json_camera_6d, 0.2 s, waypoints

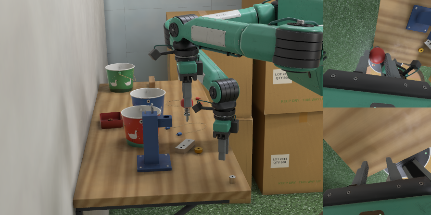R 197 146 1641, 3 95 32, 29 -31 90, 42. L 73 -20 1473, 4 95 31, -5 -31 95, 34. Base. Camera 734, -3 -95 -31
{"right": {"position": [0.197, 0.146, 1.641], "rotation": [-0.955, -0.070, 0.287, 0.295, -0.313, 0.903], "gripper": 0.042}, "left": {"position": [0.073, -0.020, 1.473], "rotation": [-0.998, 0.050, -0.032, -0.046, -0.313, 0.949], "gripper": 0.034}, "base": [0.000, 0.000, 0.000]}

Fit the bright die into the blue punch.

{"right": {"position": [0.213, 0.172, 1.604], "rotation": [-0.956, -0.069, 0.287, 0.294, -0.307, 0.905], "gripper": 0.042}, "left": {"position": [0.073, -0.020, 1.472], "rotation": [-0.998, 0.049, -0.032, -0.046, -0.313, 0.949], "gripper": 0.024}, "base": [0.000, 0.000, 0.000]}
